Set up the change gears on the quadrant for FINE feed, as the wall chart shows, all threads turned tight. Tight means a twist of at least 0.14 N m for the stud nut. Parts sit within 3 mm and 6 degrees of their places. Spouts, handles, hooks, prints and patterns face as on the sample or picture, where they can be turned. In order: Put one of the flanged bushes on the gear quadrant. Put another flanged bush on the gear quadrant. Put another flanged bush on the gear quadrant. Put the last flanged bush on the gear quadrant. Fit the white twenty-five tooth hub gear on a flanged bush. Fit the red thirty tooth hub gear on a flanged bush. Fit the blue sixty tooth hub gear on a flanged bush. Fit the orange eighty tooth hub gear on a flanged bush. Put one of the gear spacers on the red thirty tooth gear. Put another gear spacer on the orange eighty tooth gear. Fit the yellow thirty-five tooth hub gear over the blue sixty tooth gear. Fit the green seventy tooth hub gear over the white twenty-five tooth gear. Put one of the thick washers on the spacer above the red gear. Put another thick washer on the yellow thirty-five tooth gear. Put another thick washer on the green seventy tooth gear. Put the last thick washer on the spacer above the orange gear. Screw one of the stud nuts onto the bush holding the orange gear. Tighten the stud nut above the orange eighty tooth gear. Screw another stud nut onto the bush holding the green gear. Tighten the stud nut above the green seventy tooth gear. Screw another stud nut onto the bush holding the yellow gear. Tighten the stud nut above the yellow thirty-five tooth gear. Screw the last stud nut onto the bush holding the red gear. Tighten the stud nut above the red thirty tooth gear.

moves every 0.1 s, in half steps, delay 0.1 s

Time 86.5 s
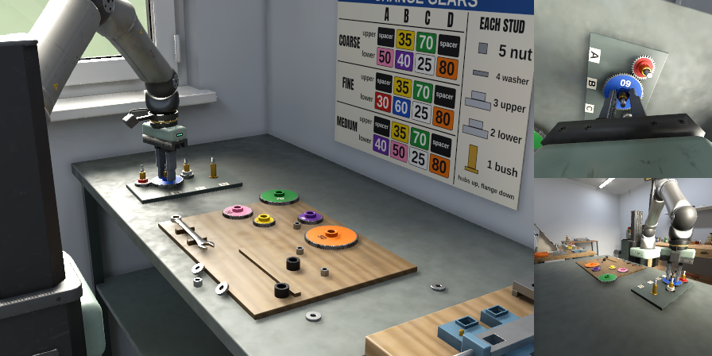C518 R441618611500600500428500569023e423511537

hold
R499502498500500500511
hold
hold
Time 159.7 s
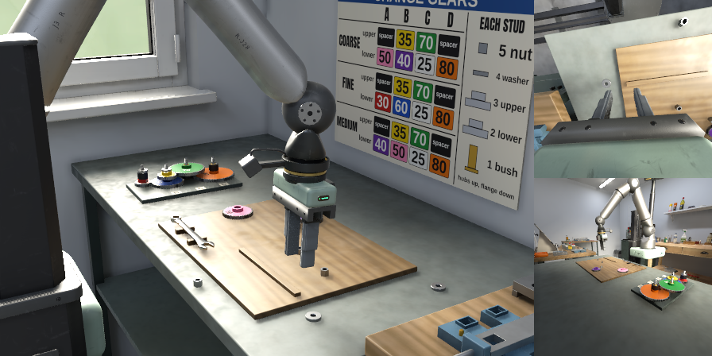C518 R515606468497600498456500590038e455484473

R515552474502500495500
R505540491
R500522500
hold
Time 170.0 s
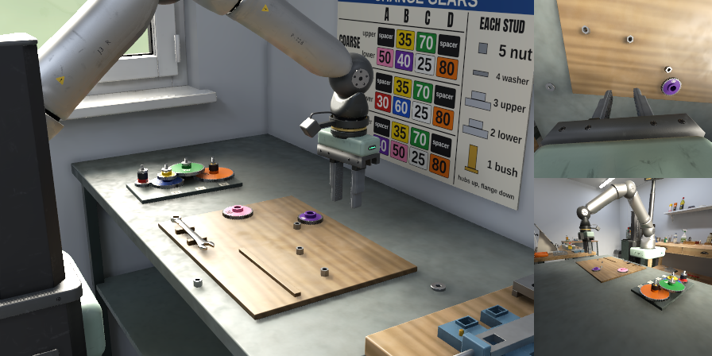C518 R541601520500600500437500578038e466499494

R570500420e544524460
R570502420
R568504419
R567506422
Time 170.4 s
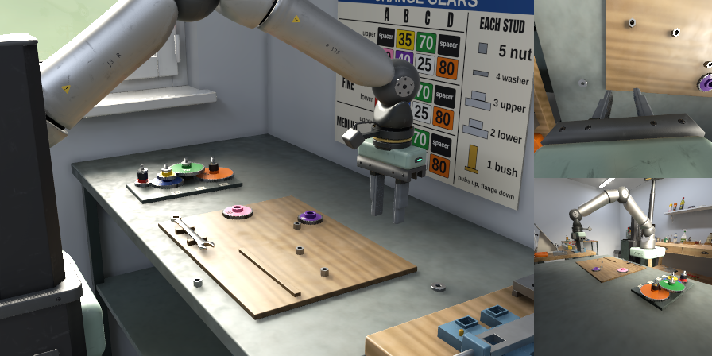C518 R556601502500600500437500578038e476505486

R567510423
R562516430
R545522448
R528532469
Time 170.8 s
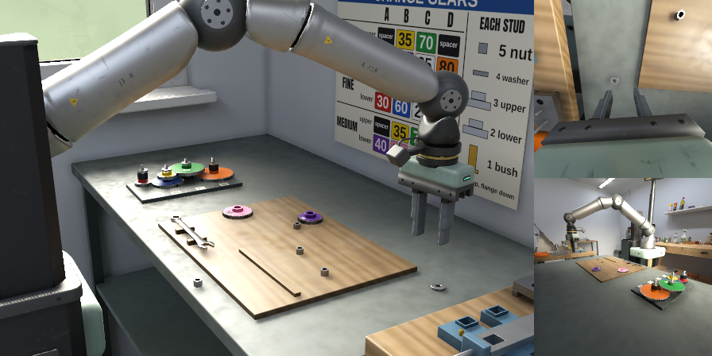C518 R569605487500600500437499578038e485515478

R512546486
R503554497
R501548502
R500534500
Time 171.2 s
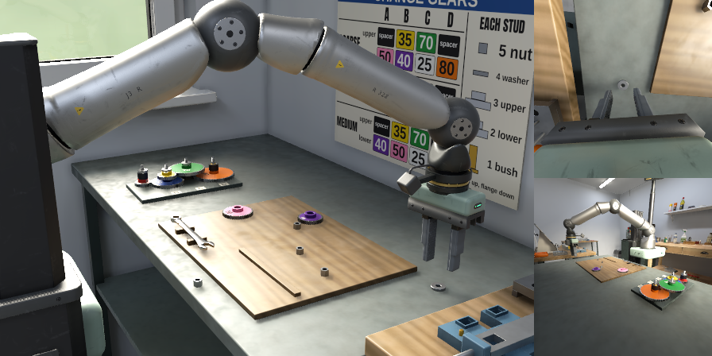C518 R571615485500600500437500578038e488521478

R500518500
hold
hold
R500500500
R500510500
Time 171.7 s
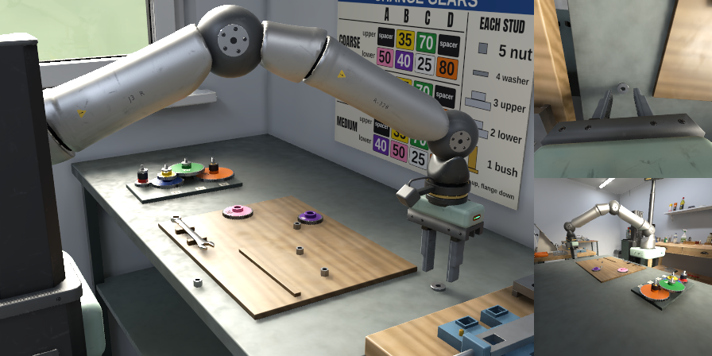C518 R571617485500600500437500578038e489522478

R500522500
R500524500
R500522500
R498514501
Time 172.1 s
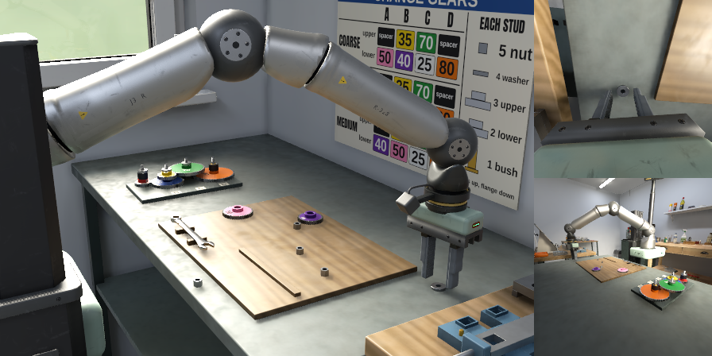C518 R571622485500600500437500578038e490525478

R500508500
hold
R500502500
R500500500500500500462
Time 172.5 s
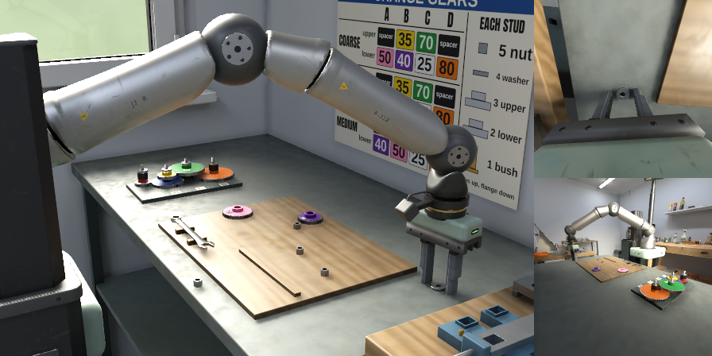C518 R571623485500600500437500578038e490525478

R500500500
hold
hold
R500498500
R500484500
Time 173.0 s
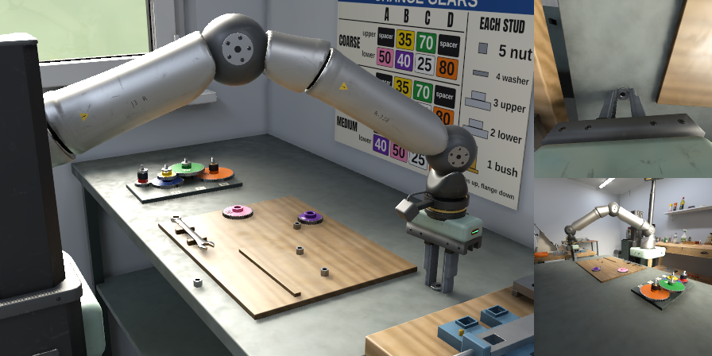C518 R571623486500600500437500578022e490525478

R497464503
R488440514
R478426529
R463430551
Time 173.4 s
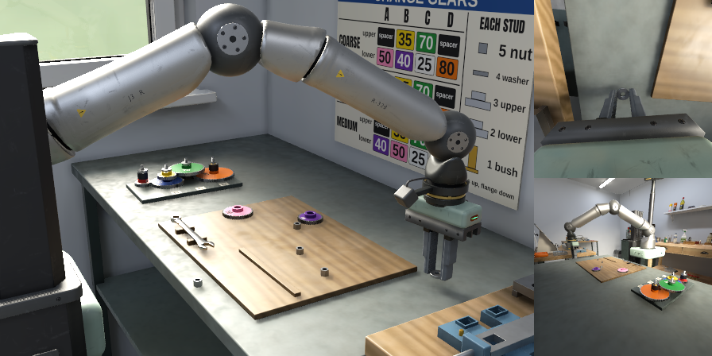C518 R569613488500600500437500578022e485517480

R448446568
R441466580
R438482585
R437492588
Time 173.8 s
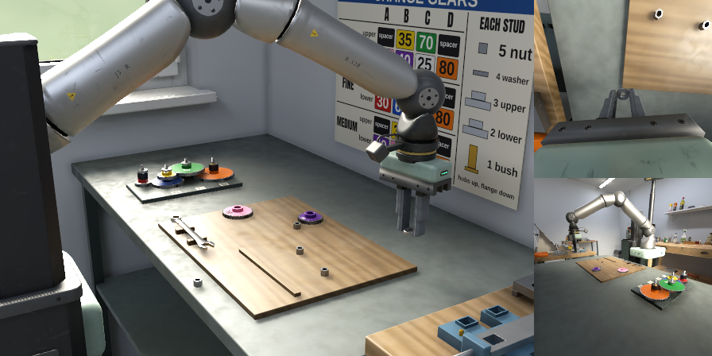C518 R558603503500600500437500578022e476506488

R436498588
R435500587
R437500586
R437500586
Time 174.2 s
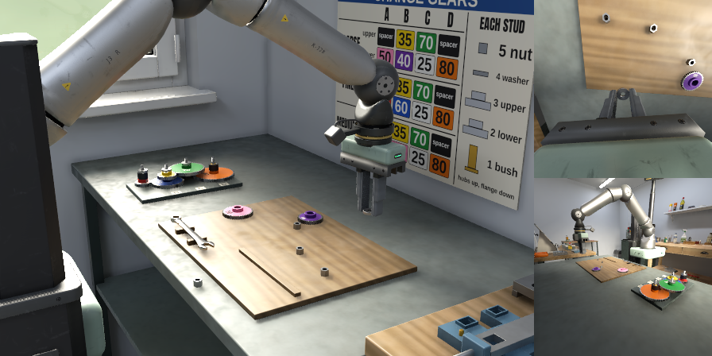C518 R543603523500600500437500578022e467501497

R436500588
R435500587
R437498586
R437500586
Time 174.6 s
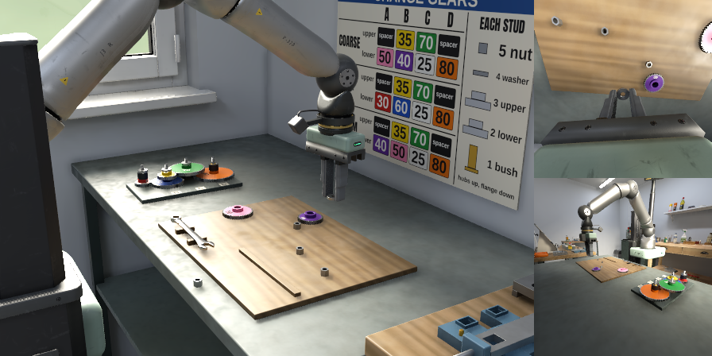C518 R529603542500600500437500578022e459500505

R436500588
R436500588
R437500586e473508533
R437500586e475510533
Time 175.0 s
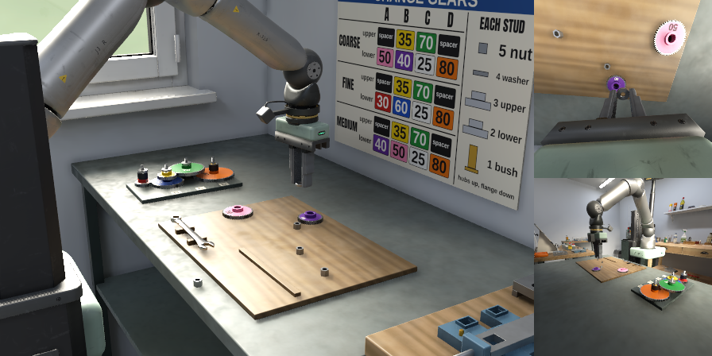C518 R515603562500600500437500578022e452500513

R436500588
R436500588
R437500586
R437500586
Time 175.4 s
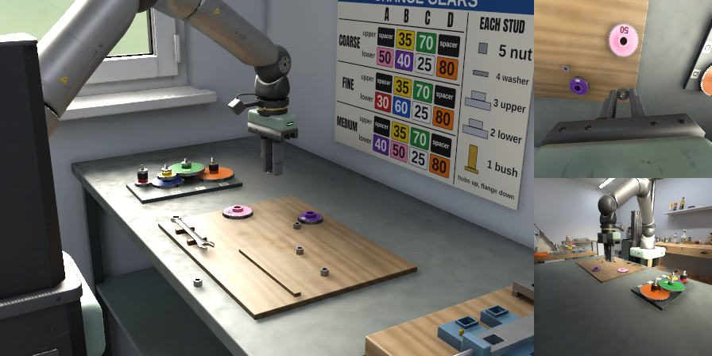C518 R500602581500600500437500578022e445504522

R437502586
R436500588
R437500588
R437502586
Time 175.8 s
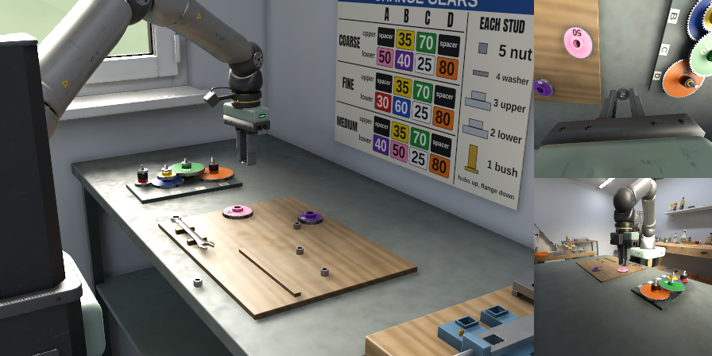C518 R486602600500600500437500578022e439511532

R437504586
R439506582
R446508573
R461510551
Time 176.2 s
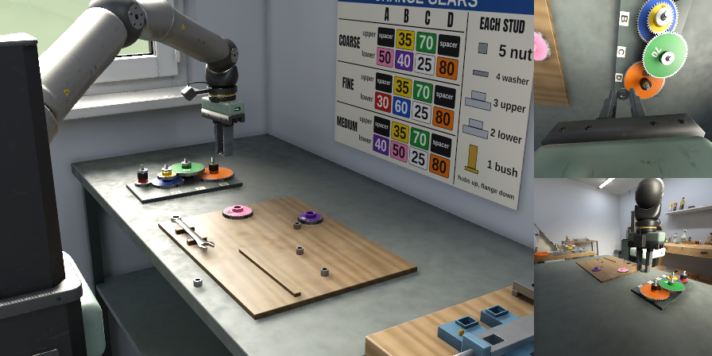C518 R472603619500600500437500578022e434524541

R477510532
R489506515
hold
hold
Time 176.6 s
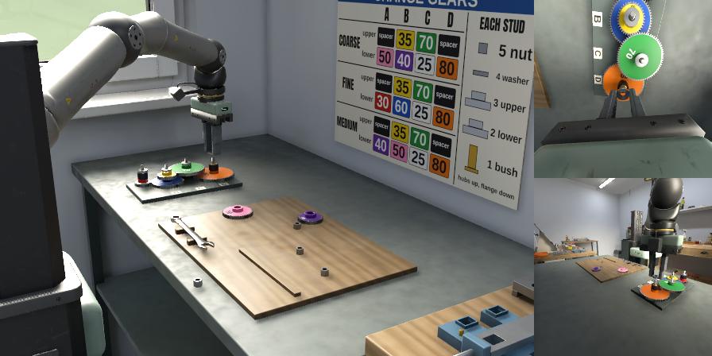C518 R468605625500600500437500578022e433529543

hold
hold
R502504499
R503508501
R500512500
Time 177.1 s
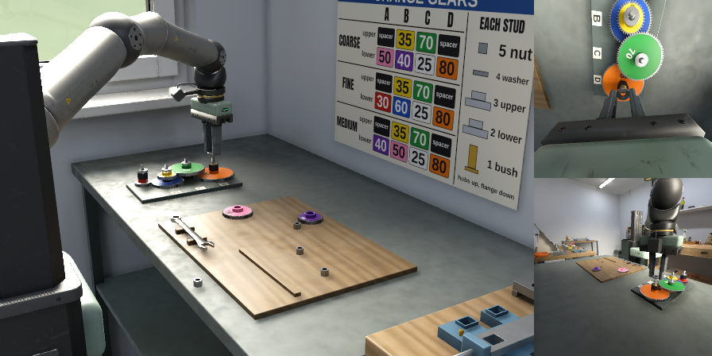C518 R468606625500600500437499578022e433529544

R500512500
R500510500
R500512500
R500512500
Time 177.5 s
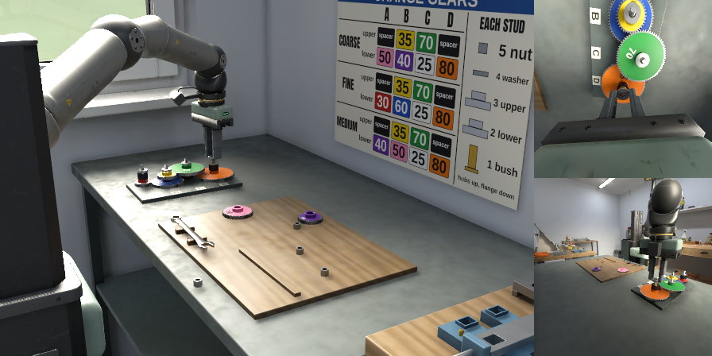C518 R468608625500600500437499578022e433530544

R500512500
R500510500
R500510500
R500508500
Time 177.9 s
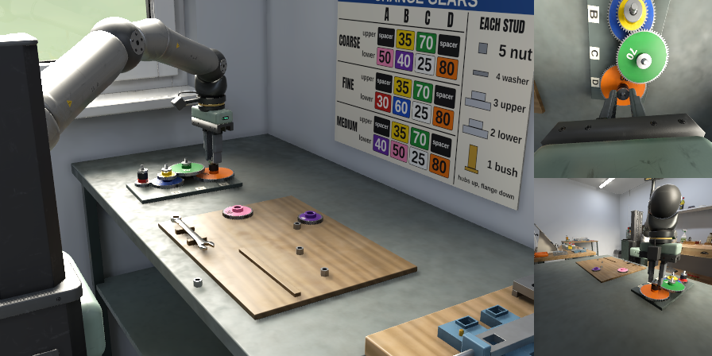C518 R468611625500600500437499578022e433531544

hold
hold
R500500500499500498511
hold
hold
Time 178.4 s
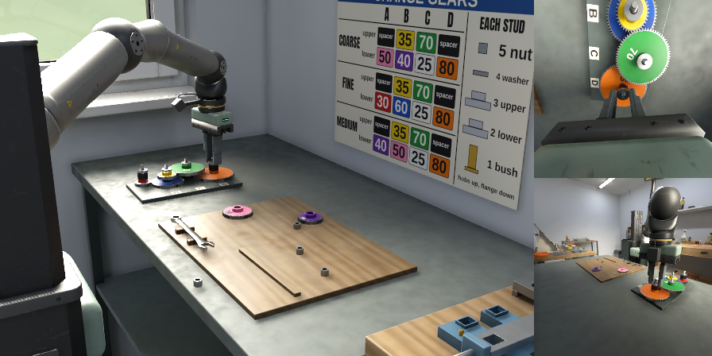C518 R468611625500600500437500578033e433531544

hold
R500498500
R500484500
R501468497
R506460489500498500500
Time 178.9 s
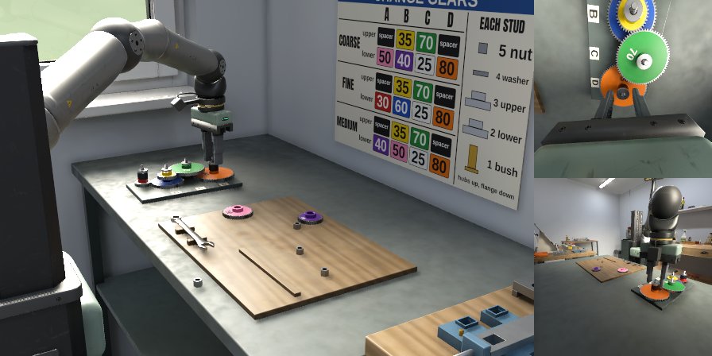C518 R468609625500600500437500578033e433529544

R515460474498496501494
R533468449500490500500
R544482425500486500500
R550490413500484500500
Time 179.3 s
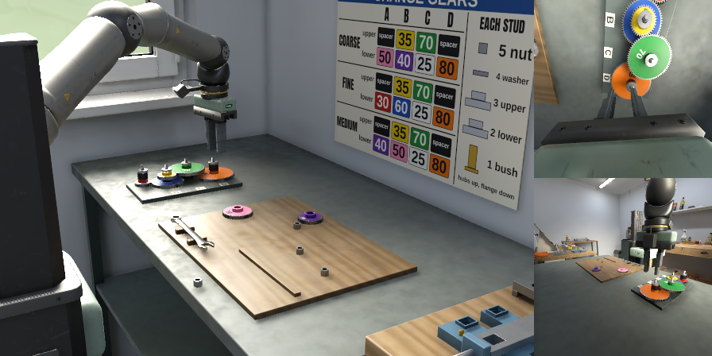C518 R473602617501600500433500574027e434517537

R553496410500484500500
R554500407498484501500
R554500407498484501500
R553500410500482500500
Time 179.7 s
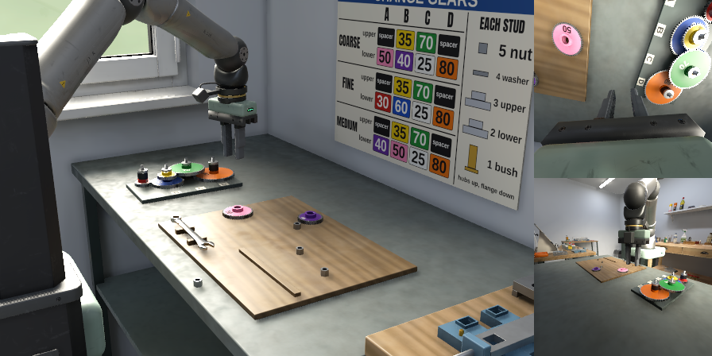C518 R485601596500600500424500565027e439505526

R555500409500482500500
R555500409500484500500
R554502407498484501500
R552502408498484501500
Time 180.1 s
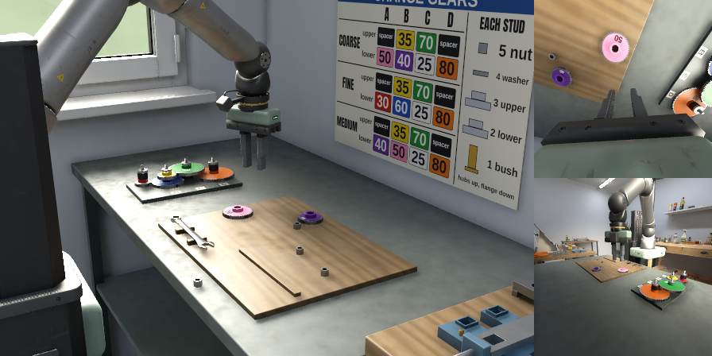C518 R497601576500600500416500555027e445498515

R553506410500484500500e533482451
R553514410500482500500
R554520412500482500500
R546534424500484500500
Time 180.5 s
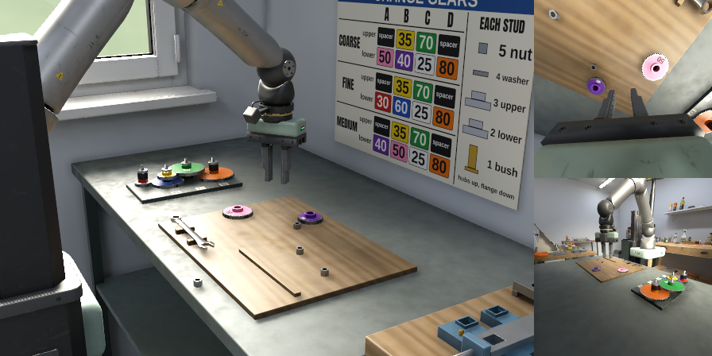C518 R509603556500600500410500543027e452495505

R537544439500486500500
R523544462500490500500
R511532485499492498500
R502518495
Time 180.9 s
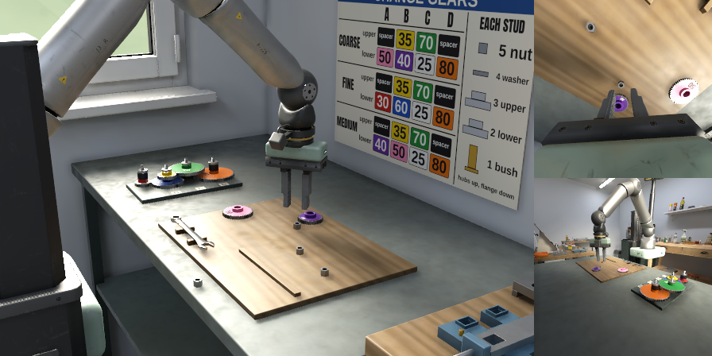C518 R516612544500600500406500534027e458497503

hold
hold
hold
R498512501
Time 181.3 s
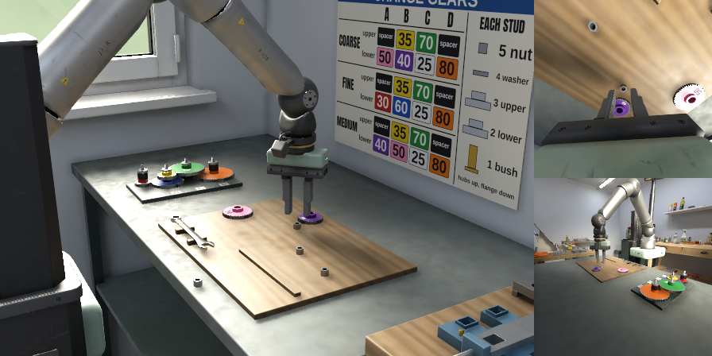C518 R516613544501600500406501533027e458498503

R498524501
R500528500
R500524500
R500518500
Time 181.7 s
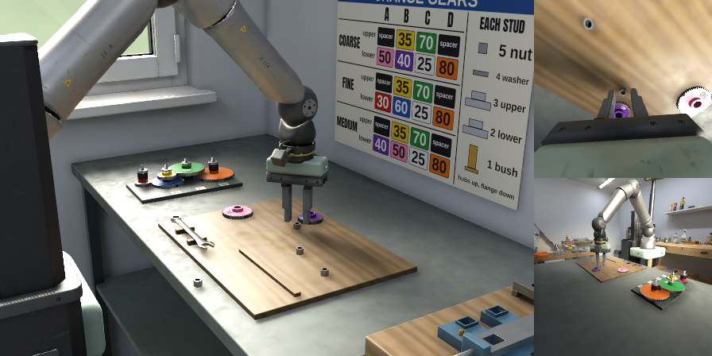C518 R516619544501600500406501533027e460500504

R500510500
hold
hold
R500500500500500500473
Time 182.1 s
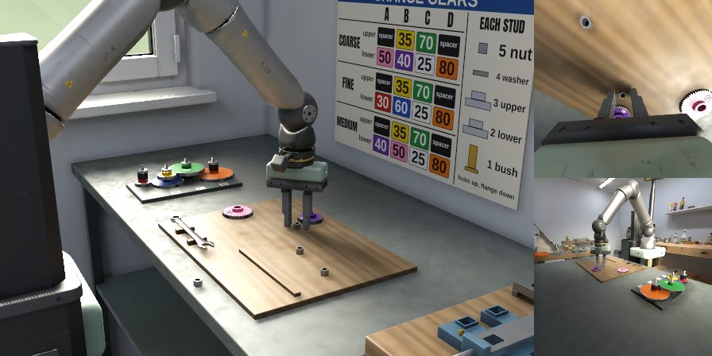C518 R516620544501600500406501533027e461501505

hold
hold
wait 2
R500492500
R500480500
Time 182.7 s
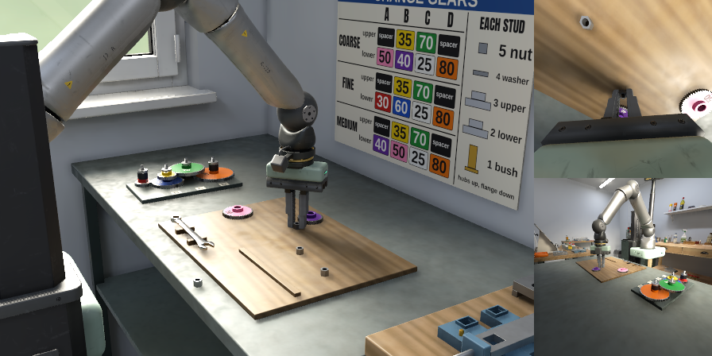C518 R516620544500600500406500533012e460501505

R500464500
R497454503501498502500
R491452515501492502500
R485452526498484501500
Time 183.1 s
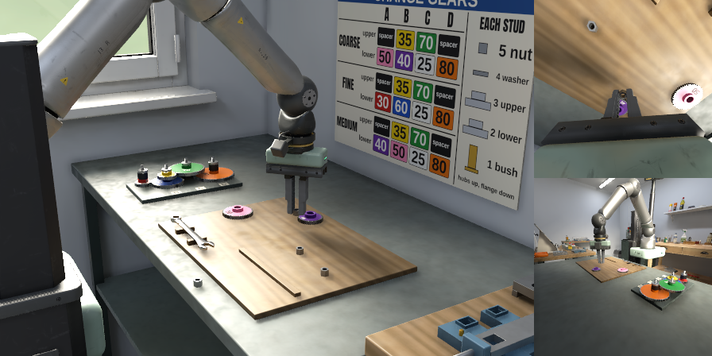C518 R515610545500600501405500531012e457496502

R476460541498476501500
R469468555500470500500
R464478563500464500500
R462486564500462500500
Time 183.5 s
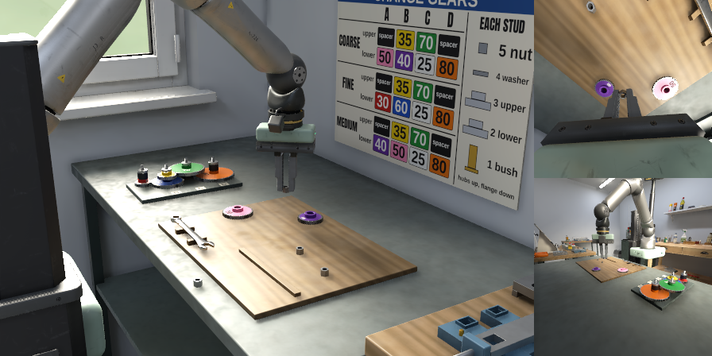C518 R508603557500600500400500508012e453495505

R462494564500464500500
R462498564500464500500
R461498567502462499500
R463500566502462499500
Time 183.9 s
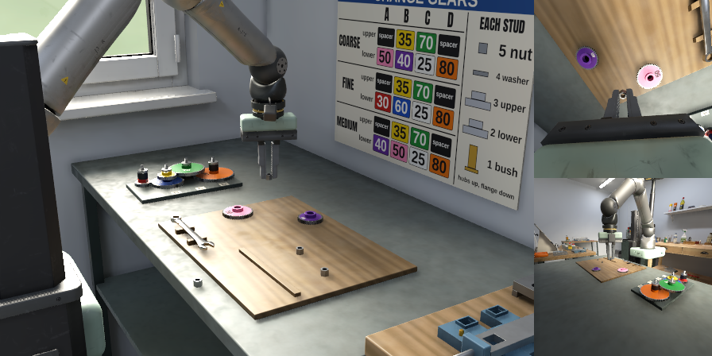C518 R500602571500600500402500480012e451497510

R460500565500462500500
R462500564500462500500
R460500565501464502500
R463500566500464500500
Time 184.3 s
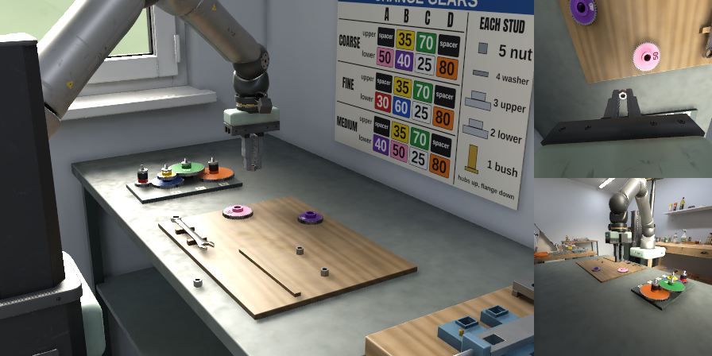C518 R491602586500600500412500452012e450502516

R463502566500462500500
R462500564502462499500
R462500564502464499500
R460500565500464500500
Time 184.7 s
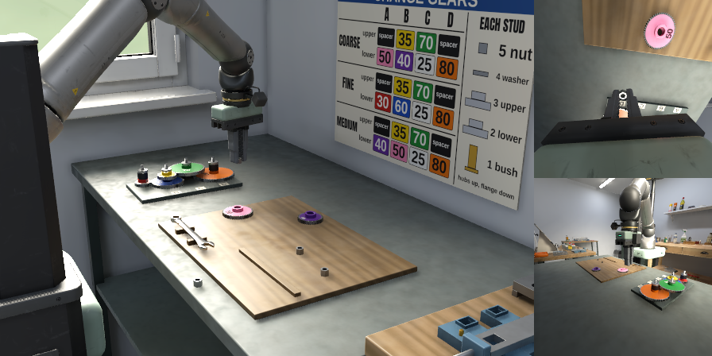C518 R483602600500600500429500429012e448508524

R461502567500462500500
R463504566500462500500
R462504564500462500500
R463504561500464500500
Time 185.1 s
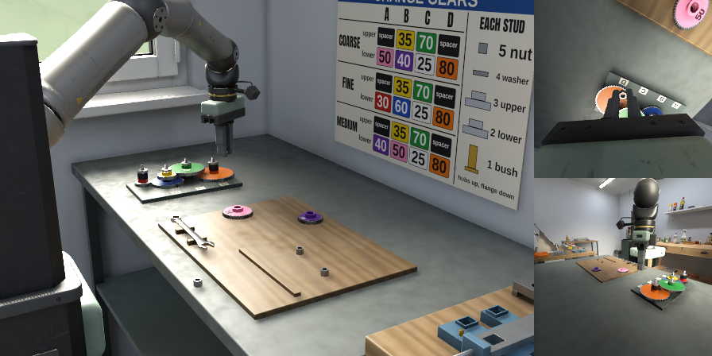C518 R474602615500600500453500412012e446519533

R470504552502468499500
R476508541502472499500
R484508529500480500500
R490508517500488500500
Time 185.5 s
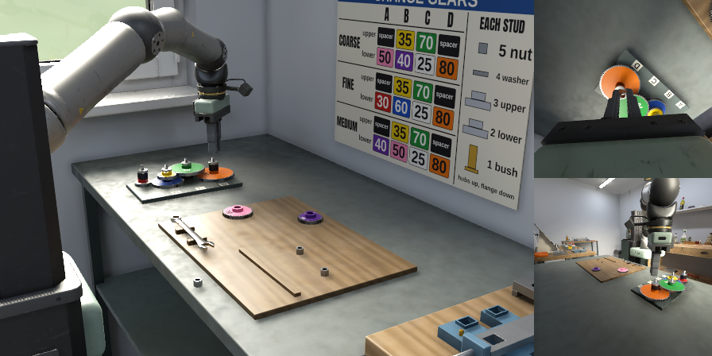C518 R468604624501600500473500404012e443528539

hold
R498500501
R500500500
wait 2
R500504500
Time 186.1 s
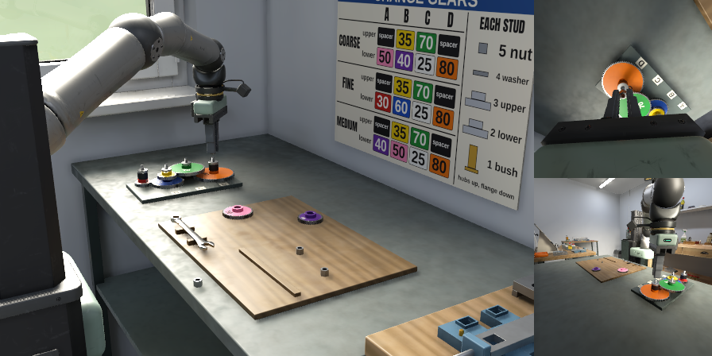C518 R468604625501600500475500403012e442529540

R500508500
R500512500
R500512500
R500512500
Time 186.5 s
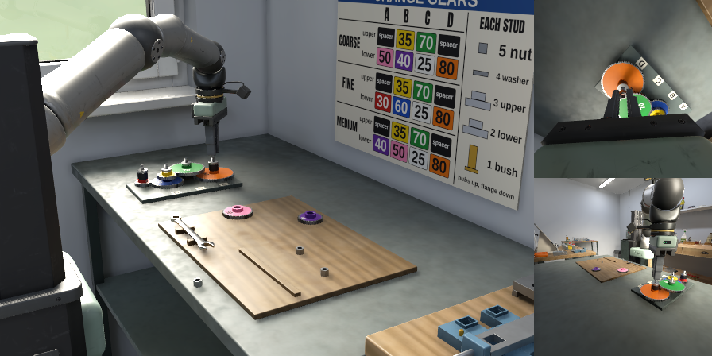C518 R468606625501600500475500403012e443530540

R500512500
R500512500
R500508500
hold
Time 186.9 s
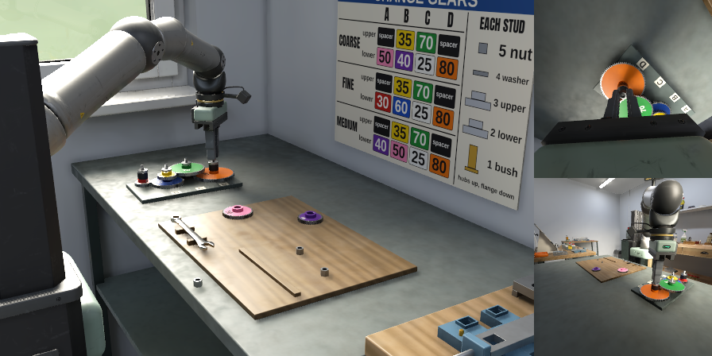C518 R468609625501600500475500403012e443530540

hold
R500502500500522500500
R500502500500548500500
R500504500500576500500
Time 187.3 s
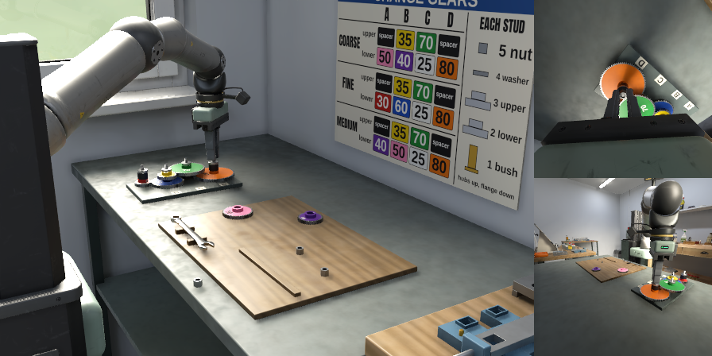C518 R468609625501600500458500409012e442530540

R500502500500598500500
R500502500500608500500
R500502500500610500500
R500502500500608500500
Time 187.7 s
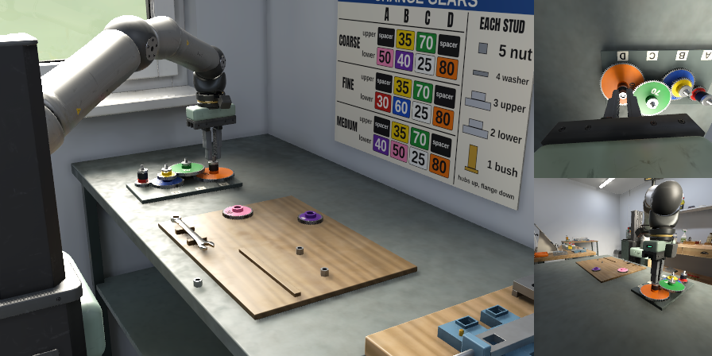C518 R468609625500600500406500466012e439530542

R500502500500608500500e493500503
R500502500500608500500
R500502500500608500500
R500502500500608500500
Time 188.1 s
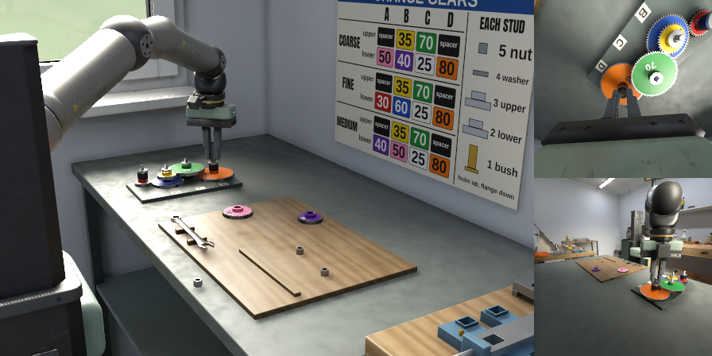C518 R468609625500600500411500546012e437530543

R500502500500608500500
R500502500500606500500
R500502500500608500500
R500502500500608500500
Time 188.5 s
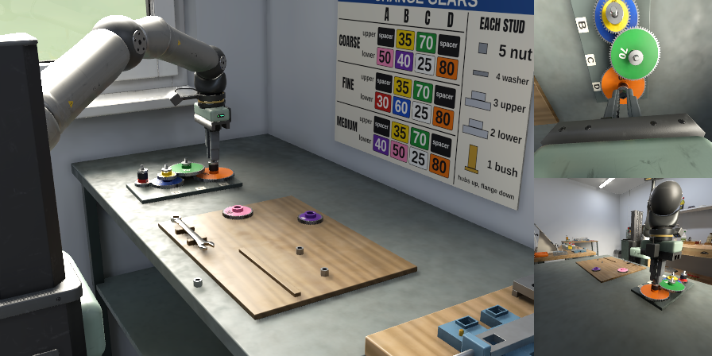C518 R468609625500600500474500597012e433530544

R500502500500608500500
R500502500499608498500
R500502500499608498500
R500502500500608500500
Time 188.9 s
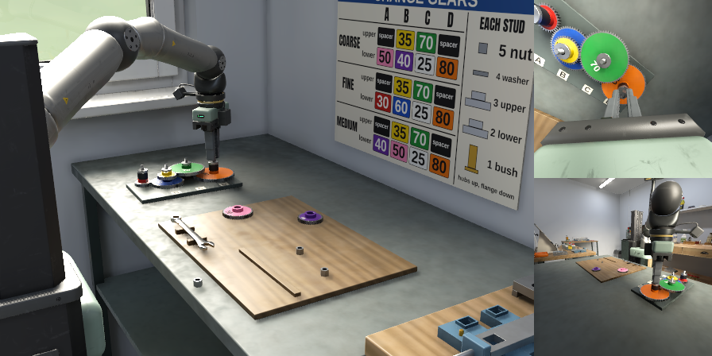C518 R468609625500600500554500584012e430530545

R500502500500608500500
R500502500500608500500
R500502500500604500500
R500502500500584500500
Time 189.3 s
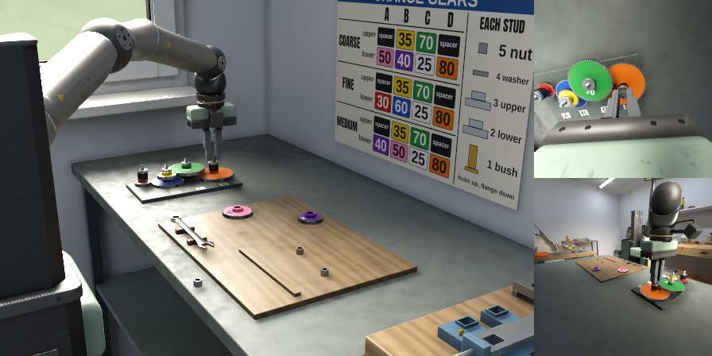C518 R468609625500600500598500518012e427531546

R500500500500560500510
R500500500500532500509
R500500500500510500500
hold
